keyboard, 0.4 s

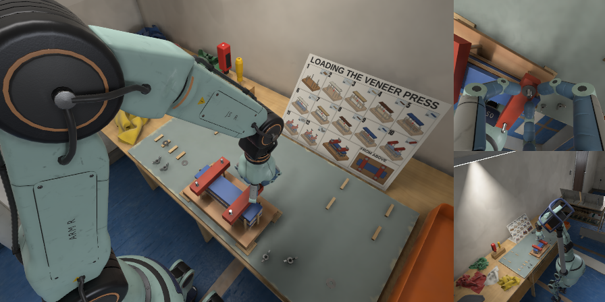R 37 606 335, 0 100 -1, 74 0 -67, 30, tips 0 -23 133, 20 11 133, -20 11 133. Base. Camera 741, -6 79 61, 100 7 0

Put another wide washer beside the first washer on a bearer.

> d12 r29 s15
